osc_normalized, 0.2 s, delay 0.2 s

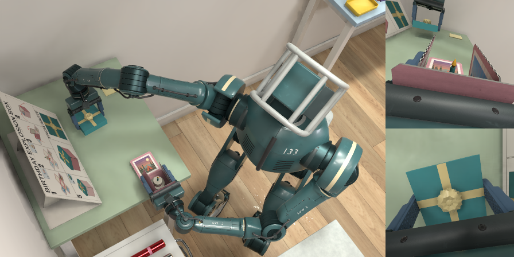R 268 -636 850, 14 30 -94, 94 -34 3, 95. L 319 -306 860, -44 -90 0, -90 44 0, 78. Base. Camera 852 41 2285, -47 -20 -86, -53 84 9

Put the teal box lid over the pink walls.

[-0.013, 0.267, 0.019, 0.182, -0.074, -0.042, -0.63, -0.029, -0.056, 0.039, 0.000, 0.000, 0.000, -0.32, 0.000, 0.000, 0.000]
